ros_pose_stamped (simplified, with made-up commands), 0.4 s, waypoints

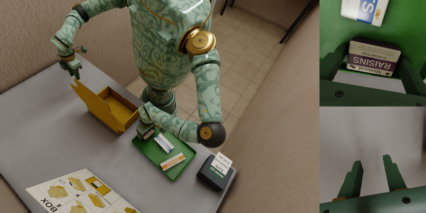R 443 -210 135, 5 1 -100, -30 96 -1, 34. L 290 244 19, 1 0 -100, 99 14 1, 84. Base. Camera 540 543 876, -40 -38 -84, -78 61 9
right_pose: {position: {x: 0.4435, y: -0.2100, z: 0.1350}, orientation: {x: -0.150, y: 0.988, z: 0.000, w: 0.025}}
right_gripper: {position: 0.0338}
left_pose: {position: {x: 0.2897, y: 0.2440, z: 0.0187}, orientation: {x: 0.656, y: 0.754, z: 0.002, w: 0.002}}
left_gripper: {position: 0.0836}
base: {forward: 0.0000, left: 0.0000, turn_left: 0.000}

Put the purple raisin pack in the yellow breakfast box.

right_pose: {position: {x: 0.4435, y: -0.2100, z: 0.1349}, orientation: {x: -0.150, y: 0.988, z: 0.000, w: 0.024}}
left_pose: {position: {x: 0.2900, y: 0.2437, z: 0.0185}, orientation: {x: 0.656, y: 0.755, z: 0.002, w: 0.003}}
left_gripper: {position: 0.0776}
